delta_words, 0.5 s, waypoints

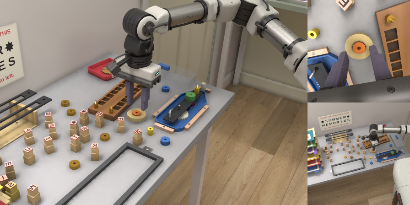R -17 553 877, 0 100 0, -85 0 52, 36. Camera 602, 3 53 85, 100 -5 0

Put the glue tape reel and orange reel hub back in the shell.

R down 25 tipaway 0
